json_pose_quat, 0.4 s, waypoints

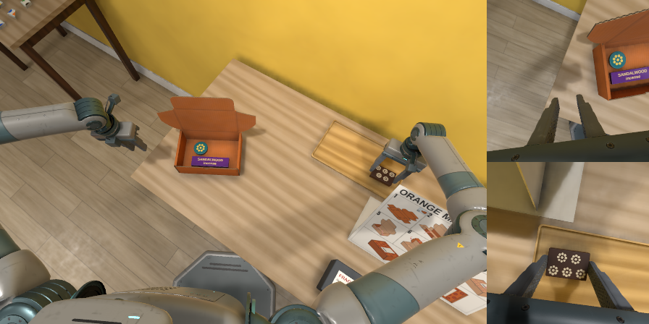R 556 -625 44, -12 7 -99, 48 88 1, 79. L 566 275 162, 9 -8 -99, -1 -100 8, 35. Base. Camera 182 -162 1042, 37 6 -93, 7 -100 -4
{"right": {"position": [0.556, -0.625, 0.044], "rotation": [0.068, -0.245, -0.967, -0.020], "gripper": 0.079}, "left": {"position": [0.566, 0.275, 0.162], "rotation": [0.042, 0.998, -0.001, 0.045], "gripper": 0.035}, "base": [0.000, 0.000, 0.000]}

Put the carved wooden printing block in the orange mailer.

{"right": {"position": [0.560, -0.531, 0.115], "rotation": [0.064, -0.426, -0.902, -0.031], "gripper": 0.073}, "left": {"position": [0.566, 0.276, 0.162]}, "base": [0.000, 0.001, 0.000]}
